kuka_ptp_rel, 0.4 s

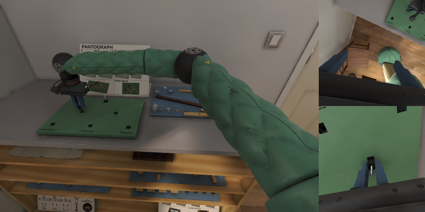R joints 97 -4 -96 72 -83 84 -95, 785 310 55, 3 2 -100, 17 99 2, 17. L joints 169 67 -134 101 122 -116 30, 548 543 485, 0 0 -100, 0 -100 0, 110. Torso joints 539. Base. Head -6 34. Camera 149 -2 466, 82 -10 -57, -11 -99 1

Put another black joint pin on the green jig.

R: PTP_REL {A1 -0.17, A2 1.90, A3 -0.64, A4 4.35, A5 -4.23, A6 -5.19, A7 3.05}
R: GRIP(0.0)
